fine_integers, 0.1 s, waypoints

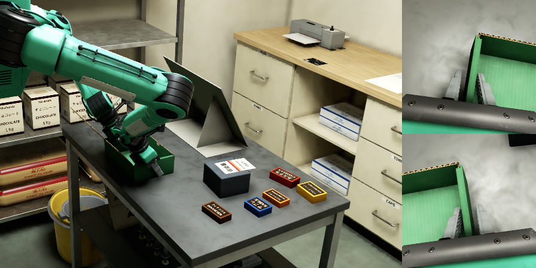R 544 -115 864, 53 0 -85, 0 -100 0, 26. L 550 106 865, 54 0 -84, 1 -100 0, 27. Base. Camera -281 -1531 1763, 52 74 -42, 83 -55 6
54367,-11536,86409,-30180,59,-8634,2631,54966,10555,86532,30117,154,8887,2667,0,0,0

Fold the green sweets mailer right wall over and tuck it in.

54514,-11374,86592,-29916,66,-9353,2631,55260,10452,86646,29956,206,9563,2645,7,-7,-7
